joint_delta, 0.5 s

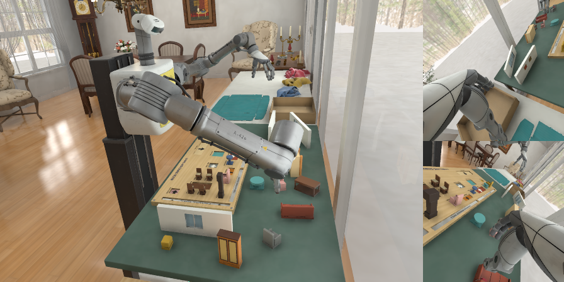R joints 90 73 -118 78 -21 62 74, 609 -337 92, -1 1 -100, -8 100 1, 54, tips 13 16 134, 25 85 135, 7 85 136, -11 44 71. L joints -6 81 34 115 99 -83 -8, 473 540 236, 0 0 -100, -87 50 0, 104, tips 9 10 133, 25 -112 135, 7 -113 135, -11 -113 131. Torso joints 638. Base. Camera 645 -1125 596, -26 87 -41, 96 25 -8

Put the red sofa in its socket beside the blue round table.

R444395509266544611418501t500500500i500500500m500500500r500500500 L499499503501501499500500t500500500 B500500500
